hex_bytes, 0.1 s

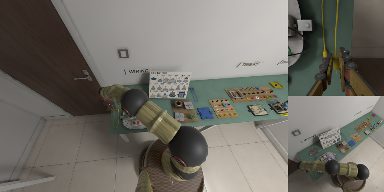R -288 849 409, 0 100 -1, -99 -1 -13, 11. Base. Camera 927, 0 83 56, 100 -1 0

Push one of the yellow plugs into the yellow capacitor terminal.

83077574D7DE8D9903ED7800800800
